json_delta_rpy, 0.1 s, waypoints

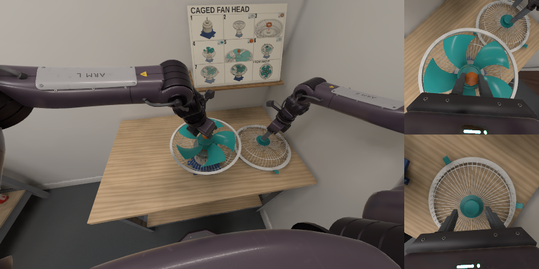R 527 -429 106, 16 11 -98, 56 -83 0, 65. L 481 -93 227, 24 -31 -92, -79 -62 0, 29. Base. Head -10 49. Camera 133 -17 631, 65 -11 -76, -17 -99 0

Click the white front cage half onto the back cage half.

{"right": {"position": {"x": -0.7, "y": 0.3, "z": 0.2}}, "left": {"position": {"x": 0.7, "y": 0.1, "z": -1.9}, "rotation": {"roll": 0.0, "pitch": 0.0, "yaw": 0.1}, "grip": 0.00}, "base": {"forward": -0.1, "left": -0.4, "turn_left": 0.0}, "head": {"pan": -0.5, "tilt": -0.1}}
